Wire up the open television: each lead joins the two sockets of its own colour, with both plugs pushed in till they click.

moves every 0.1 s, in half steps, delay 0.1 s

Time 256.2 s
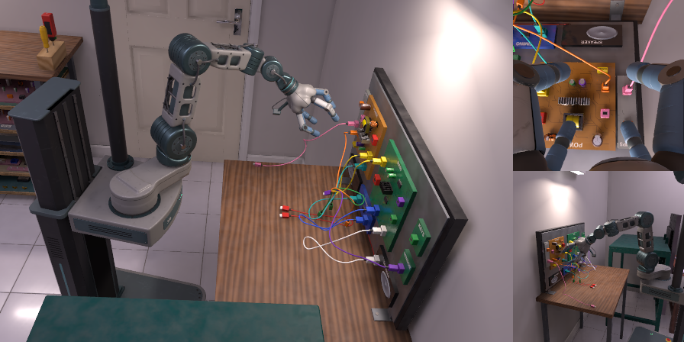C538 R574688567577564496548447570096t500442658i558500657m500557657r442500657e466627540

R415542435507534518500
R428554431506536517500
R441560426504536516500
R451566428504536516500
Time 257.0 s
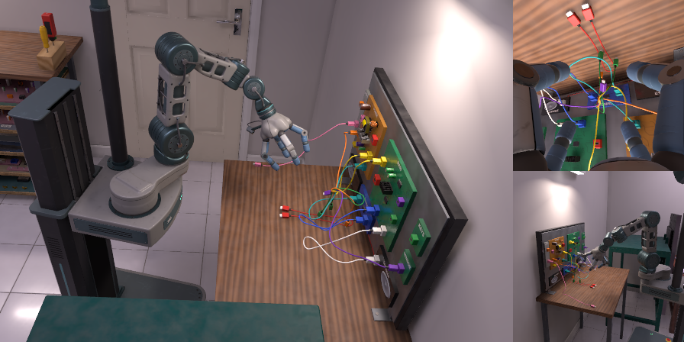C538 R548711539554579471583456535097t500442658i558500657m500558657r442500657e456625536

R494508489500504503500
hold
hold
R528498492499486496500t500506500i494500500m500494500r506500500
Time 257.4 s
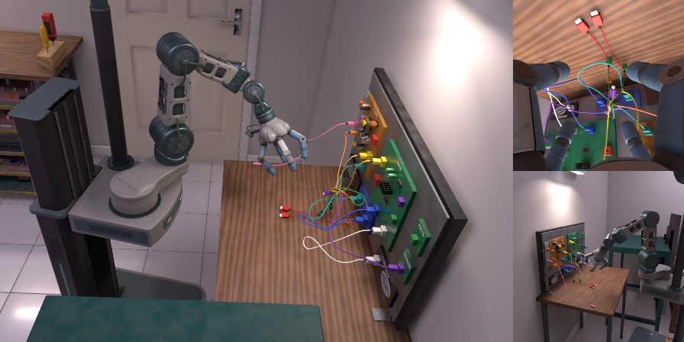C538 R547713537552580469585457532097t500442658i558500657m500558657r442500657e457625536

R558496479497472492500t500512500i488500500m500488500r512500500
R581498462494464486500t500512500i488500500m500488500r512500500
R585500455493462479500t500512500i488500500m500488500r512500500
R578504453493466476500t500512500i488500500m500488500r512500500
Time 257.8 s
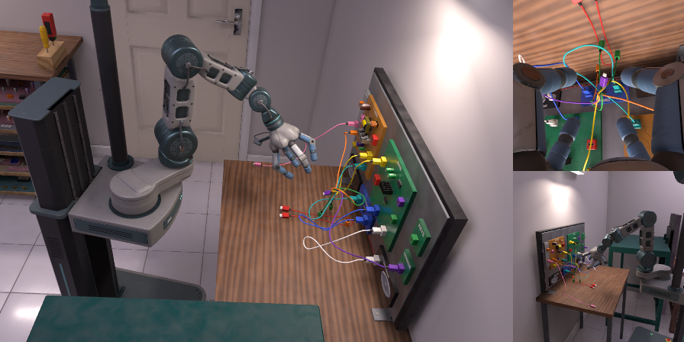C538 R560712532563575478574453549076t500453658i548500657m500548657r452500657e461625532

R568508455494476477500t500512500i488500500m500488500r512500500
R557516469497486486500t500513500i488500500m500488500r512500500
R548520483499494493500t500512500i488500500m500488500r512500500
R540520492t500506500i489500500m500490500r511500500
